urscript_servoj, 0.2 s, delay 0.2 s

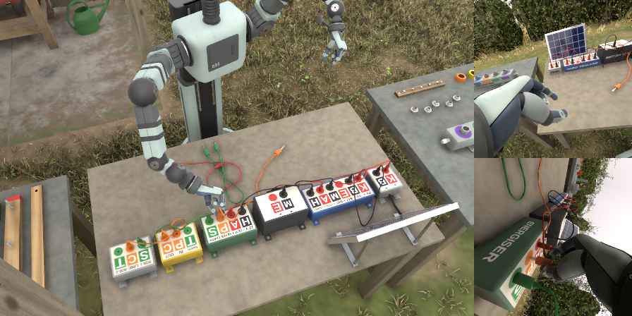R joints 121 36 -7 86 -46 1 -116, 619 -329 115, 75 -13 -65, 25 96 9, 5, tips 13 26 104, 15 48 106, 6 38 53, -9 36 46. L joints 160 17 -73 126 -70 -22 -21, 346 374 254, 6 -54 -84, -99 -12 0, 14, tips 13 -21 104, 13 -58 105, 5 -37 62, -8 -34 56. Torso joints 714. Base. Camera 1137 -600 1238, -49 32 -81, 55 83 0
servoj([2.1034, 0.6298, -0.1242, 1.5048, -0.8012, 0.0093, -2.0293]) # right
rq_move(239) # right
set_thumb([0.013, 0.026, 0.104]) # right
set_index([0.015, 0.048, 0.106]) # right
set_middle([0.006, 0.038, 0.053]) # right
set_ring([-0.009, 0.036, 0.046]) # right
servoj([2.7872, 0.2964, -1.2685, 2.2014, -1.2253, -0.3860, -0.3629]) # left
rq_move(210) # left
set_thumb([0.013, -0.021, 0.104]) # left
set_index([0.013, -0.058, 0.105]) # left
set_middle([0.005, -0.037, 0.062]) # left
set_ring([-0.008, -0.034, 0.056]) # left
set_torso([0.714])
set_base([0.000, 0.000, 0.0000])

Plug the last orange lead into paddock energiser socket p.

servoj([2.0651, 0.6370, -0.1094, 1.4819, -0.8151, 0.0114, -2.0306]) # right
rq_move(255) # right
set_thumb([0.018, 0.051, 0.093]) # right
set_index([0.019, 0.023, 0.093]) # right
servoj([2.7866, 0.2952, -1.2668, 2.2009, -1.2249, -0.3850, -0.3609]) # left
set_thumb([0.013, -0.020, 0.104]) # left
set_ring([-0.008, -0.034, 0.055]) # left
set_base([0.000, 0.000, -0.0002])
